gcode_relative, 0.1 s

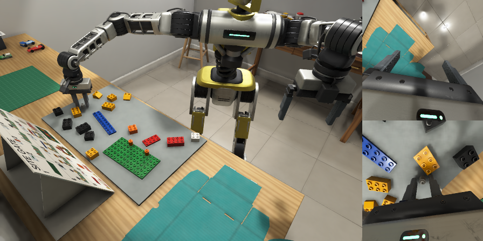R 239 -630 28, 0 0 -100, 25 -97 0, 30. L 499 157 286, 0 0 -100, 0 100 0, 110. Base. Camera 991 -116 661, -75 -7 -66, -13 99 3

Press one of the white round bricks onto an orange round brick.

T1 G91 G1 X0.0 Y0.0 Z0.0 A0.0 B0.0 C0.0 S0.4
